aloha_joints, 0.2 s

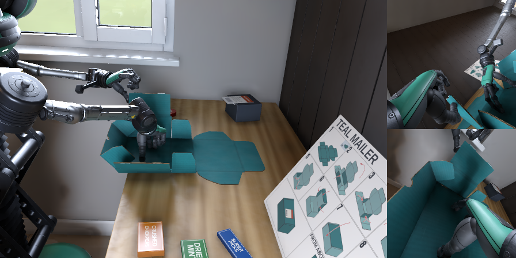R joints 54 22 -81 70 86 -42 -46, 463 33 855, 1 3 -100, 16 99 3, 96, tips 15 -12 122, 23 106 124, 6 106 125, -10 40 66, -22 39 60. L joints -27 19 8 111 129 -38 -116, 409 199 995, 76 -42 -49, -34 38 -86, 27, tips 16 -18 106, 16 -76 108, 6 -44 74, -10 -41 66, -21 -39 60. Torso joints 394. Base. Camera 563 -953 1419, 4 90 -43, 100 -2 5
[-0.472, 0.324, 0.146, 1.937, 2.249, -0.658, -2.032, 0.29, 0.016, -0.018, 0.106, 0.016, -0.076, 0.108, 0.006, -0.044, 0.074, -0.010, -0.041, 0.066, -0.021, -0.039, 0.060, 0.934, 0.376, -1.410, 1.224, 1.507, -0.742, -0.798, 1.00, 0.015, -0.012, 0.122, 0.023, 0.106, 0.124, 0.006, 0.106, 0.125, -0.010, 0.040, 0.066, -0.022, 0.039, 0.060, 0.394, 0.000, 0.000, 0.000]

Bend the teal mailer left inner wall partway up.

[-0.442, 0.429, 0.047, 1.980, 2.189, -0.565, -1.922, 0.29, 0.016, -0.018, 0.107, 0.016, -0.076, 0.108, 0.006, -0.044, 0.074, -0.010, -0.040, 0.066, -0.021, -0.039, 0.059, 0.927, 0.364, -1.412, 1.197, 1.513, -0.743, -0.811, 0.92, 0.014, -0.007, 0.123, 0.023, 0.106, 0.124, 0.005, 0.102, 0.126, -0.010, 0.040, 0.066, -0.021, 0.039, 0.060, 0.393, 0.000, 0.000, 0.000]
